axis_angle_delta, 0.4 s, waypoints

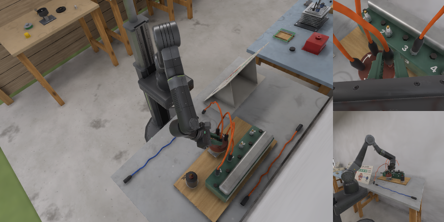R 599 -164 1036, 52 56 -64, 73 -68 0, 19. Base. Camera 873 -585 1976, -50 32 -80, 68 72 -14

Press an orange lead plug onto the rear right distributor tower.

position: 0.0 -0.1 -2.1; rotation: 0.54 0.75 -0.39 0.1; gripper: 0.0
base: 0.0 0.0 0.0
